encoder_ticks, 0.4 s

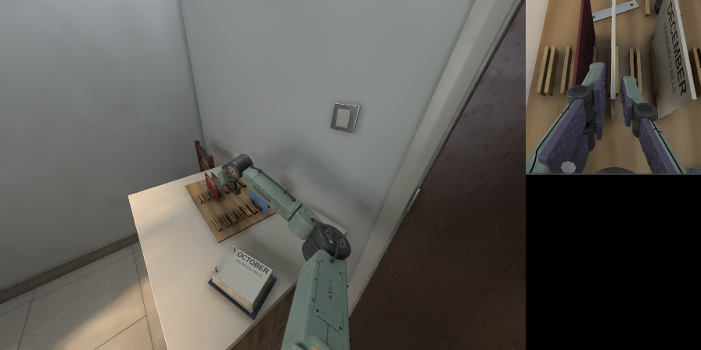R joints 19 78 -68 86 63 -63 15, 887 340 112, 51 56 -65, 74 -67 0, 14. Torso joints 618. Base. Camera 245 18 553, 85 17 -50, 20 -98 0
2261,2939,1272,3023,2770,1336,2224,14,618,0,0,2048

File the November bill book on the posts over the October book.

2255,2931,1268,3013,2761,1345,2221,14,618,0,0,2048
